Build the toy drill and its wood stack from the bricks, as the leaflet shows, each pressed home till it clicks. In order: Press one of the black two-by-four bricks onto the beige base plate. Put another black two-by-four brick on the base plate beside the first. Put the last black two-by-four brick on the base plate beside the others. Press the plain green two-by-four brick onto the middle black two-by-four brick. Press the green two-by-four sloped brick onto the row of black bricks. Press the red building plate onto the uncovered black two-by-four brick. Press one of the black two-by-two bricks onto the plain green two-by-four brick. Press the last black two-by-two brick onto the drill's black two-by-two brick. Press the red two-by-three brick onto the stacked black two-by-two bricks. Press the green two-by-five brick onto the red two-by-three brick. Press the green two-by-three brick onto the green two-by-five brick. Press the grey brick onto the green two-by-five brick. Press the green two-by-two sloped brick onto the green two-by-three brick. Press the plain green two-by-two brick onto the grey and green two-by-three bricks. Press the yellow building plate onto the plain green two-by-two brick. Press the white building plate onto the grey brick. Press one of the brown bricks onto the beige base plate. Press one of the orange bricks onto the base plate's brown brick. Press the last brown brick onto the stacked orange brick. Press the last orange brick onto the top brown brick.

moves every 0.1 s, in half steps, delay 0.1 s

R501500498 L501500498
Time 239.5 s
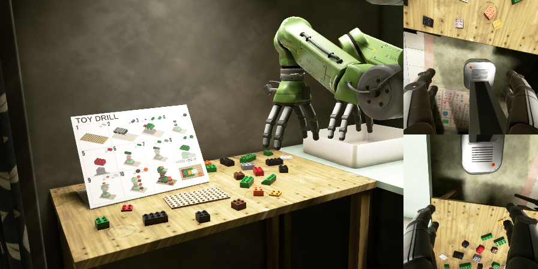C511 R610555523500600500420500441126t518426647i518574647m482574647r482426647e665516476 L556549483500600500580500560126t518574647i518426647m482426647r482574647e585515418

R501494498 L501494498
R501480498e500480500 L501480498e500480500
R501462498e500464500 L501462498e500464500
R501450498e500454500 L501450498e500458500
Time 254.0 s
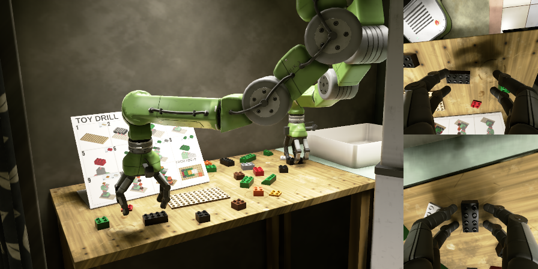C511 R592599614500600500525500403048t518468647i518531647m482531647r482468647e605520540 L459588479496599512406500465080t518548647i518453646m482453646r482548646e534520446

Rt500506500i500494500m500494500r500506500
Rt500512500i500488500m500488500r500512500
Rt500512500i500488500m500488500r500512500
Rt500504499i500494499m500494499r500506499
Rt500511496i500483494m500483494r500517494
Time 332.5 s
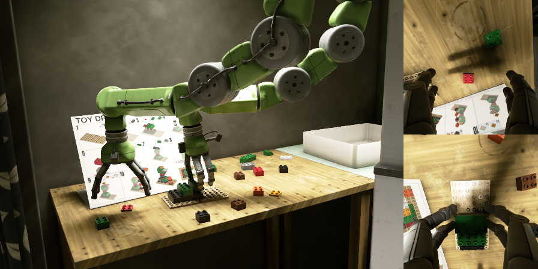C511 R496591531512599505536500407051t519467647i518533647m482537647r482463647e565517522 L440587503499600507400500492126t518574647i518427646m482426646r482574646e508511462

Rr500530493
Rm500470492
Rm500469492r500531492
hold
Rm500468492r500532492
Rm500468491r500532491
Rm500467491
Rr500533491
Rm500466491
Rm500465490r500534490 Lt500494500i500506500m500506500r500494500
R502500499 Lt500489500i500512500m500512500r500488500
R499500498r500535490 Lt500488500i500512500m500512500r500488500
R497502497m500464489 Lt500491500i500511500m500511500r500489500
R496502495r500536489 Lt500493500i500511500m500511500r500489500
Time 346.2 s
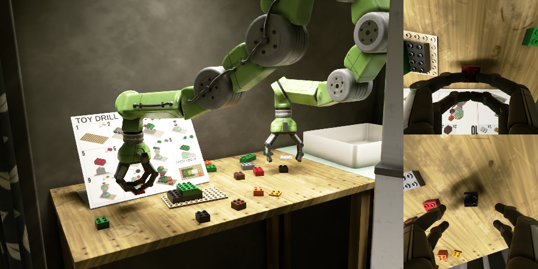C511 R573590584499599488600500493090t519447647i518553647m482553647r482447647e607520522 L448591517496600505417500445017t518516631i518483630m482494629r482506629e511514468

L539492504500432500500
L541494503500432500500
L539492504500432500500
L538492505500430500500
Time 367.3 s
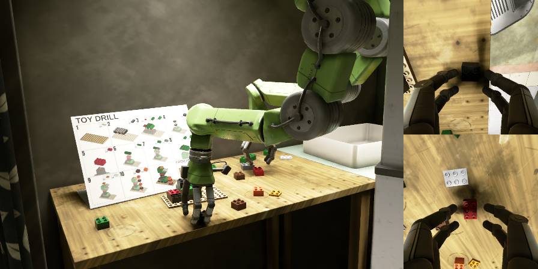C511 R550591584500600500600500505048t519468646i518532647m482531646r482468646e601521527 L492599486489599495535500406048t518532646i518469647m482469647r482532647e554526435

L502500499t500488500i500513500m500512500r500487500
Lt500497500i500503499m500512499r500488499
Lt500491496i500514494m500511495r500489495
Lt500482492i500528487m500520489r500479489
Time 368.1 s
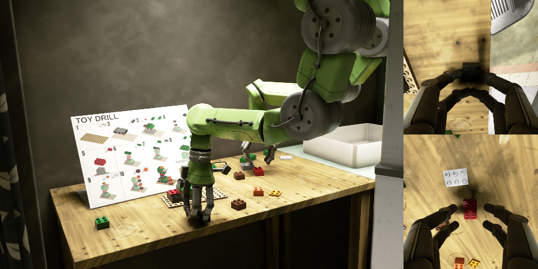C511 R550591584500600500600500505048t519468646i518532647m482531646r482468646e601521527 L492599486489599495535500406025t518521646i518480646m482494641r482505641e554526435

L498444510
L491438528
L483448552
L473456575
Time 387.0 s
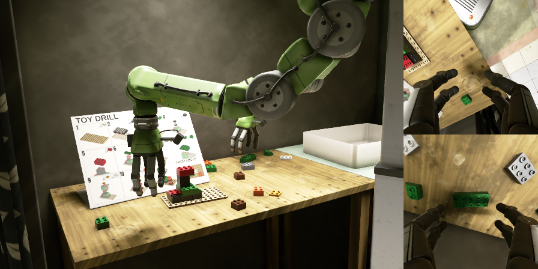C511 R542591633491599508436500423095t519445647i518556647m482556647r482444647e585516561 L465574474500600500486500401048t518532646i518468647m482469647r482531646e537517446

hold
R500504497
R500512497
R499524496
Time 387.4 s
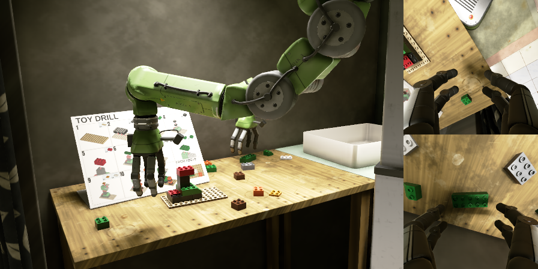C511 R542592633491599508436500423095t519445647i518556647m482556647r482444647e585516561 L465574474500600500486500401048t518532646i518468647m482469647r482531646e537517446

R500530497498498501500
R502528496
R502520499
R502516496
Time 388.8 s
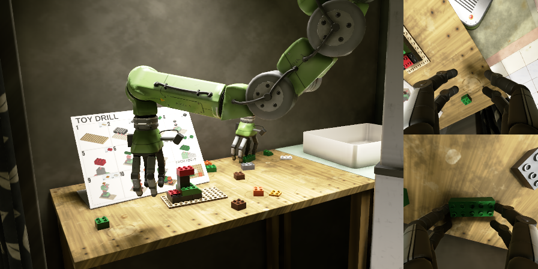C511 R542599632490599507437499423077t519456647i518548647m482545647r482455647e584515563 L465574474500600500486500401048t518532646i518468647m482469647r482531646e537517446

Rt500506499i500487499m500489498r500512498
Rt500523497i500467494m500472493r500528493
Rt500503500i500499500m500499500r500501500
Rt500503500i500496500m500500501r500499501
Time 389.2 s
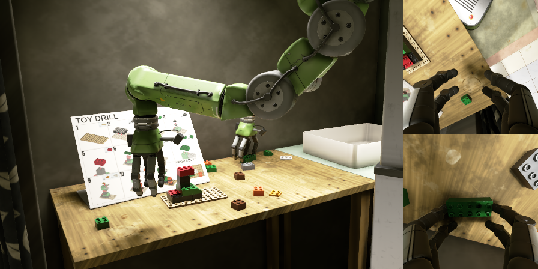C511 R542599632490599507437499423074t519453646i518544646m482530645r482470645e584515563 L465575474500600500486500401048t518532646i518468647m482469647r482531646e537517446

R502498499t500514499i500481498m500493499r500507499
Rt500524497i500465493m500472491r500527491
Rt500530495i500458489m500467487r500533487
Rt500529495m500479491r500521491
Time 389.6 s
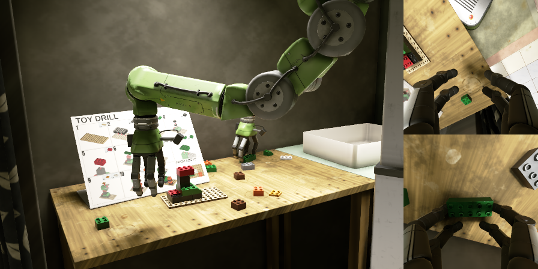C511 R542599632490599507437499423074t519454646i518544646m482524645r482476645e584515563 L465574474500600500486500401048t518532646i518468647m482469647r482531646e537517445

R500492497t500531494i500458489m500491497r500510497
R500482497t500527495i500462491m500496500r500504500
R496468488502502499500t500525497i500465493m500498501r500502501
R490452472500504500500t500522497i500468494m500500501r500499501
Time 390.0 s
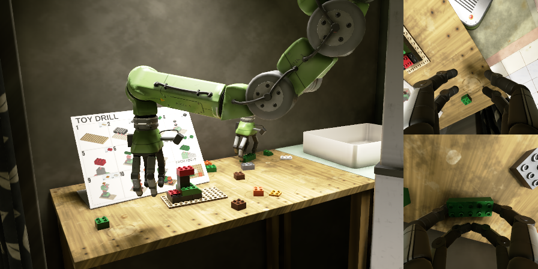C511 R542598632490599507437499423073t519455646i518544646m482506639r482494639e584516562 L465575474500600500486500401048t518532646i518468647m482469647r482531646e537517445

R481446451500504500500t500519498i500472495m500503501r500497501
R469450430500506500500t500517498i500474496m500505501r500495501
R462462412500510500500t500516499i500476497m500506502r500494502
R459470405498512501500
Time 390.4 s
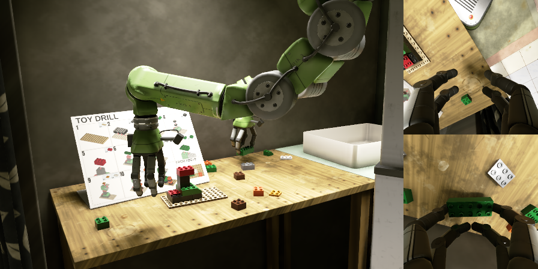C511 R538588623490599508434500425074t519455646i518544646m482509641r482491641e586519553 L465574474500600500486500401048t518532646i518468647m482469647r482531646e537517445

R456476404497512500500t500518498i500474496m500499500r500500501
R453478404497512500500t500522497i500469494m500495498r500505498
R453478404499512498500t500523497i500467494m500493497r500507497
R455478406500514500500i500469494m500496498
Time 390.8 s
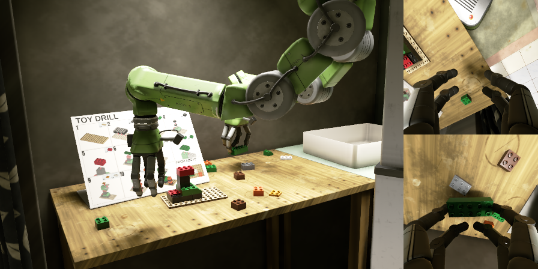C511 R528582603491599509427500431074t519454646i518544646m482511642r482489642e587523542 L465575474500600500486500401048t518532646i518468647m482469647r482531646e537517446

R455476406498514501500t499521498i500470495m500499500r500501500
R453476407498514501500t499520498i500471495m500502501r500498501
R450478409498516501500t500519498i500473496m500503501r500497501
R447480412498516501500t500518498i500474496m500503501r500497501
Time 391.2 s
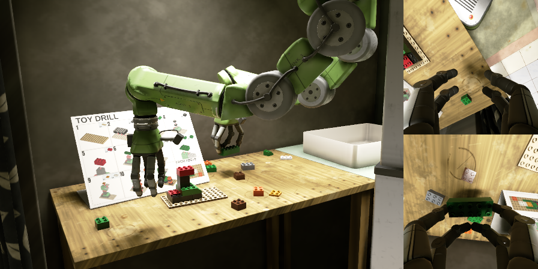C511 R518577583492599510421500439074t518455647i518544646m482508641r482492641e586524534 L465575474500600500486500401048t518532646i518468647m482469647r482531646e537517446

R444480412497514500500m500503501
R442480413497514500500t500519498i500473496m500501500
R442482413498514501500
R442482413498514501500i500472496m500499500r500501500
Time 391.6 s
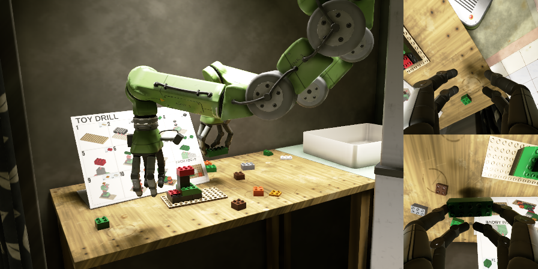C511 R506573564494599510414500449074t518455646i518544646m482511642r482490641e581523530 L465575474500600500486500401048t518532646i518468647m482469647r482531646e537517446

R444478414498514501500
R443476417498512501500
R447478419498510501500
R452484425498508501500
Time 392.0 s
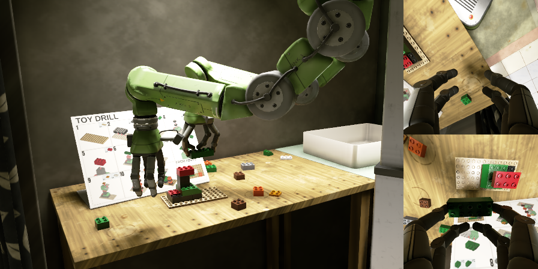C511 R493569546494599511409499458074t518455646i518544647m482510642r482490641e572520525 L465575474500600500486500401048t518532646i518468647m482469647r482531646e537517446

R461494439498506501500
R472506453498504501500
R483514470498504501500
R494516487
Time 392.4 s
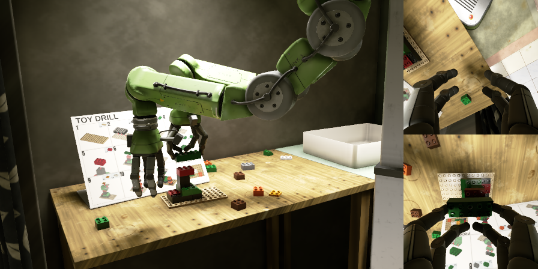C511 R485568533495599511407499462074t518455646i518544647m482510642r482491641e564516521 L465575474500600500486500401048t518532646i518468647m482469647r482531646e537517446

R500512497
hold
hold
hold
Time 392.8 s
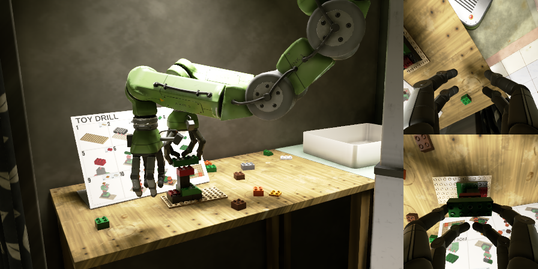C511 R483571530495599510407499464074t518455646i518544647m482510642r482491641e563516521 L465575474500600500486500401048t518532646i518468647m482469647r482531646e537517446

hold
Ri499473496r500499500
R504498502
hold
hold
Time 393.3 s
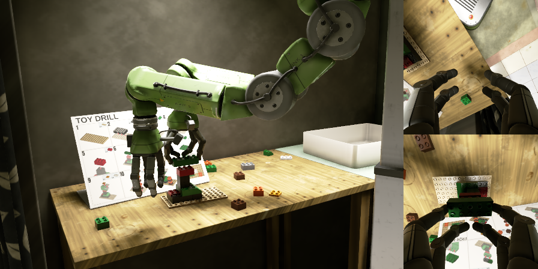C511 R483571531495599510407499464074t518455646i518544647m482510642r482490641e563517521 L465575474500600500486500401048t518532646i518468647m482469647r482531646e537517446

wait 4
R503504500
R504510499501500502500
R504508499i499472496r500501500
R503504500
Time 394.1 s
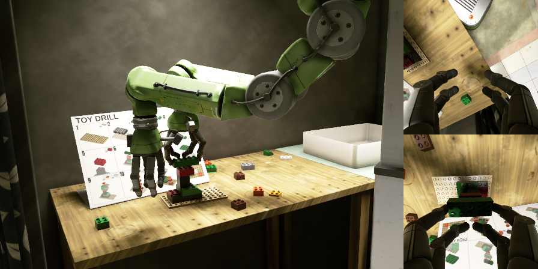C511 R483572531494599511407499464074t518455646i518544647m482510642r482490641e563517521 L465575474500600500486500401048t518532646i518468647m482469647r482531646e537517446

R503502500
R503504500
Ri499472496
R503502500i499473496
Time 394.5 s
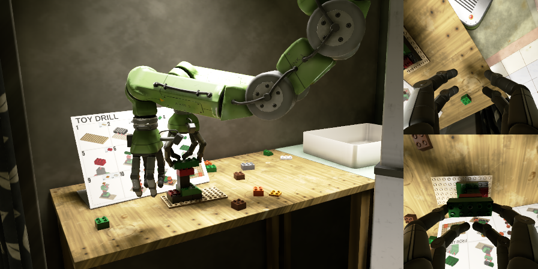C511 R483573531494599511407499464074t518455646i518544647m482510642r482491641e564517521 L465575474500600500486500401048t518532646i518468647m482469647r482531646e537517446

R503504500i499473496
R503506500i499473496r500499500
R503512500i499473496
R504518502i499473496
R506524501i499473496
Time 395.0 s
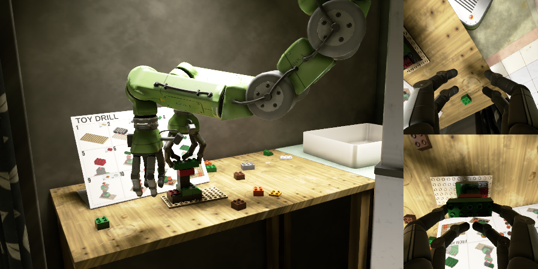C511 R483573531494599511407498464074t518454646i518544646m482510642r482490641e563517521 L465574474500600500486500401048t518532646i518468647m482469647r482531646e537517446

R506530501t500520498i499473496r500501500
R505526503i499473496
hold
R508526501
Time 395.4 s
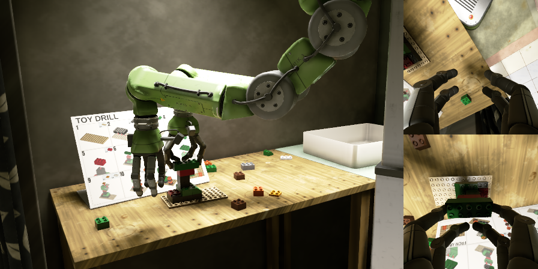C511 R483575530494599510407498464073t518453646i518543646m482510642r482490641e563517521 L465574474500600501486500401048t518532646i518468647m482469647r482531646e536517446

R509526498
R509526495
R509524495t500520498i500475497m500501500r500499500
R507512499
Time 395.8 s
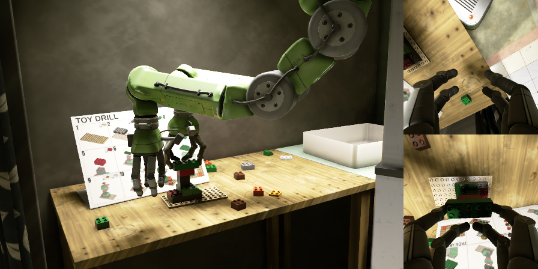C511 R483575530494599510407498464073t518453646i518543646m482510642r482491641e563517521 L465574474500600500486500401048t518532646i518468647m482469647r482531646e536517446

R507502502
R504502502
Rt500518499i500475497r500499501
R506502501
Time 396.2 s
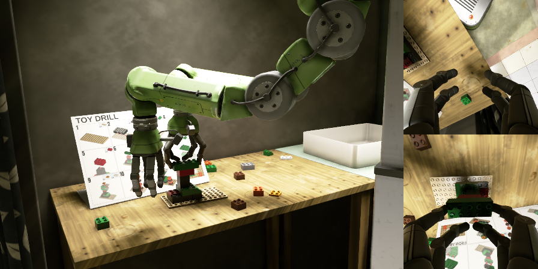C511 R483574531494599510407498464074t518454646i518544646m482511642r482490641e563517521 L464575474500600500486500401048t518532646i518468647m482469647r482531646e536517446

hold
Rt500514499i500480498
R503500500t500504500i500493500
R503498500t500499500i500499500
Rt500498500i500501500m500502500r500499500
Rt500498500i500501500m500503500r500498500
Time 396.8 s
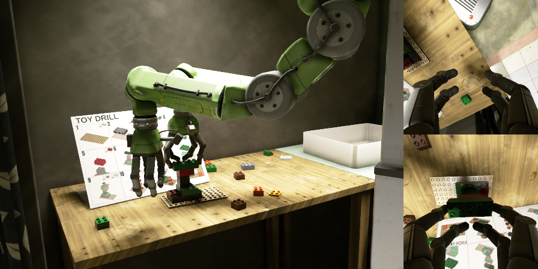C511 R483574531494599511407498464077t518453646i518546646m482511642r482489642e563517521 L465575474500600500486500401048t518532646i518468647m482469647r482531646e537517446

Rt500498500i500502500m500503500r500497500
Rt500495500i500505500m500509502r500491501
Rt500490500i500511500m500523504r500477503
Rt500486500i500514500m500534504r500466504
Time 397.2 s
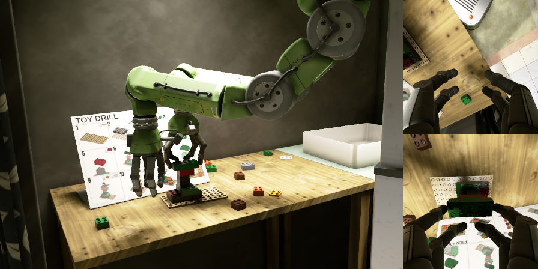C511 R483574531494599511407499464082t518450646i518548646m482515642r482485643e564517521 L465575474500600500486500401048t518532646i518468647m482469647r482531646e537517446

R502498499t500490500m500533503r500466503
Rt500496500i500504500m500523501r500477501
Rt500502500i500499500
Rt500504500i500497500
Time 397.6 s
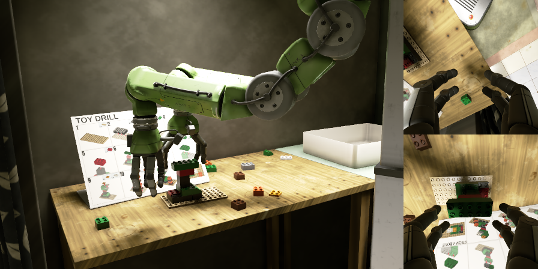C511 R483574530494599511407499464107t518437646i518561646m482553647r482447647e563517521 L465575474500600500486500401048t518532646i518468647m482469647r482531646e537517446

R504494502t500504500i500496500r500498500
R505484503t500504500
R512472511i500498500
R523462522
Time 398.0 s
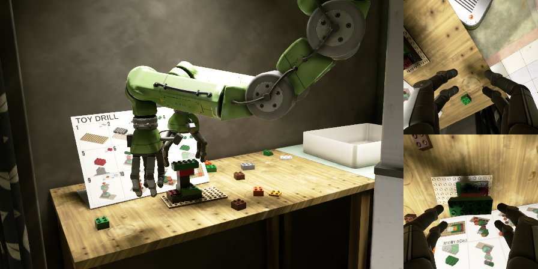C511 R483572531494599511407498464098t518443646i518557646m482555647r482445647e564517521 L465575474500600500486500401048t518532646i518468647m482469647r482531646e537517446

R540466543500502500500
R556480563500504500500
R567498574500504500500
R571510579502506499500
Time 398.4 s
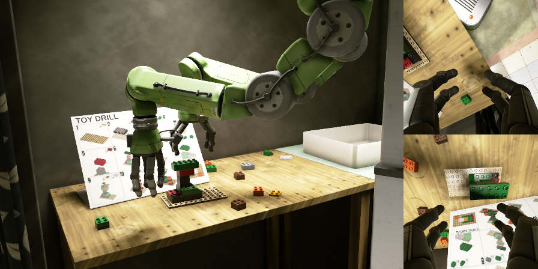C511 R492566541494599511406498465097t518443646i518557646m482555647r482444647e570519523 L465575474500600501486501401048t518532646i518468647m482469647r482531646e537517446

R570518577500506497500
R567520577500506497500
R566522578502508499500
R564522579502510499500
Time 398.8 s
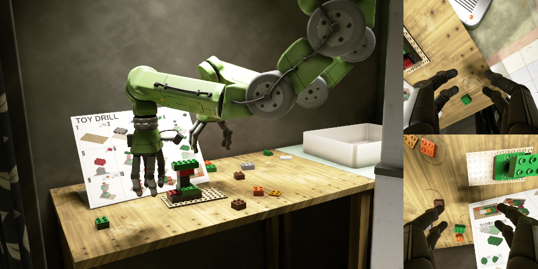C511 R507570558495599511405498469097t518443646i518557646m482555647r482444647e581523527 L465575474500600500486500401048t518532646i518468647m482469647r482531646e537517446

R558526582502510499500
R551530585502510499500
R538536588502510499500
R523538592502508499500
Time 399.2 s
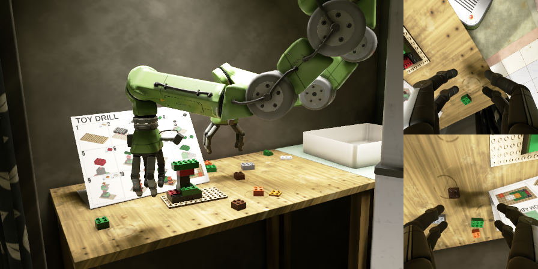C511 R518576576496599511403499477097t518443646i518557646m482555647r482444647e587525531 L465574474500600501486500401048t518532646i518468647m482469647r482531646e537517446

R502536591502508499500
R478532587503508500500
R455526575503508500500
R443518556501506502500
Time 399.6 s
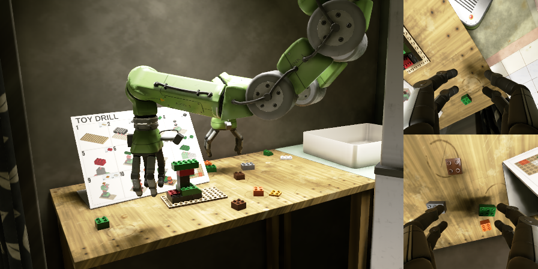C511 R518583593498599511402500482097t518444646i518557646m482555647r482444647e581523539 L465574474500600500486500401048t518532646i518468647m482469647r482531646e537517446

R441512538501504502500
R449512523
R466512512501502502500
R481512505
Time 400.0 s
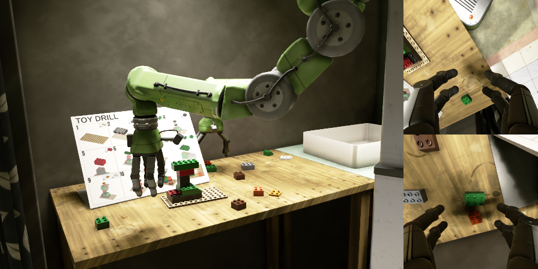C511 R506588603498599511401500485097t518444646i518557646m482555647r482444647e569516549 L465575474500600500486500401048t518532646i518468647m482469647r482531646e537517445

R492508499
hold
hold
hold
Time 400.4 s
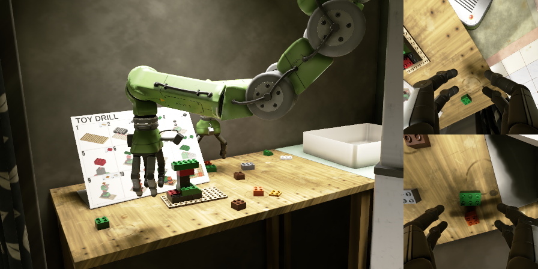C511 R504590604498599512401500486097t518444646i518557646m482555647r482444647e566514551 L465575474500600500486500401048t518532646i518468647m482469647r482531646e537517445

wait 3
R502500499
hold
R502498499
hold
Rt500503500i500496500m500498500r500502500
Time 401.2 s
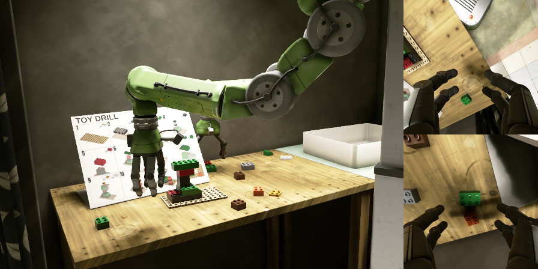C511 R503590604498599512401499486097t518444646i518557646m482555647r482444647e566514551 L465575474500600500486500401048t518532646i518468647m482469647r482531646e537517445

R500498497t500508500i500491500m500492500r500507500
R502498496502502499500t500511500i500487500m500489500r500511500
R503498495t500510500i500487500m500488500r500511500
R503500495i500494500m500495500r500510500
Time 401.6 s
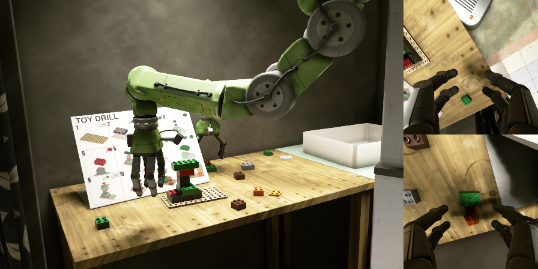C511 R503590603498599512401500486078t518453646i518547646m482547647r482452647e566514550 L465575474500600500486500401048t518532646i518468647m482469647r482531646e537517445

R503506497t500504500i500495500m500495500r500504500
R502512499t500496501i500498501m500499500r500501500
R503522500t500501500i500487499m500487499r500510499
R503530500t500502500i500499500m500498500r500502500
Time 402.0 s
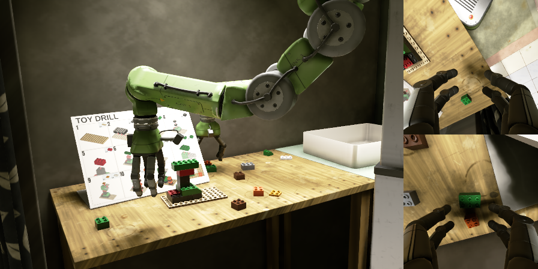C511 R504592603499599513401500486070t518455647i518540647m482542647r482458647e566514550 L465575474500600500486500401048t518532646i518468647m482469647r482531646e537517445

R502528499
R503522497t500503500
R502514499
R502508499
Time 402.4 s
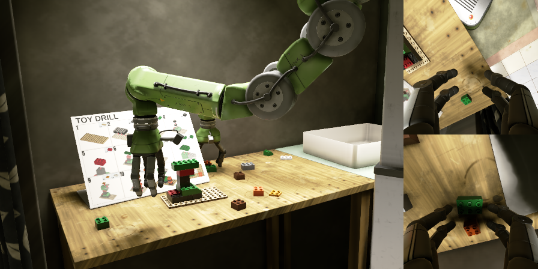C511 R504598603499599512401500486064t518459647i518539646m482539647r482461647e564513551 L465575474500600500486500401048t518532646i518468647m482469647r482531646e537517445

R502502499
hold
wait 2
Rt500506500i500494500m500494500r500506500
Rt500511500i500489500m500489500r500511500
